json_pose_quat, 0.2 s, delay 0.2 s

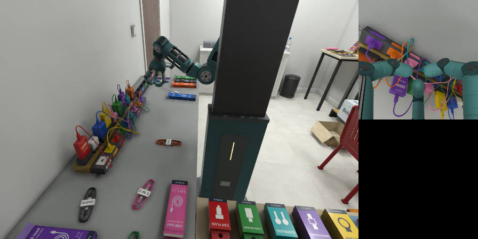R 180 418 178, -11 23 -97, -99 -11 8, 20, tips 0 -18 136, 16 9 137, -15 9 136. Base. Camera -819 175 580, 85 8 -53, 10 -99 1
{"arm": {"position": [0.180, 0.418, 0.178], "rotation": [0.049, -0.737, 0.664, 0.116], "gripper": 0.020, "thumb": [0.000, -0.018, 0.136], "index": [0.016, 0.009, 0.137], "middle": [-0.015, 0.009, 0.136]}, "base": [0.000, 0.000, 0.000]}

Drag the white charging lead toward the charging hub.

{"arm": {"position": [0.211, 0.407, 0.157], "rotation": [0.000, -0.818, 0.575, -0.002], "index": [0.016, 0.010, 0.137], "middle": [-0.016, 0.009, 0.136]}}
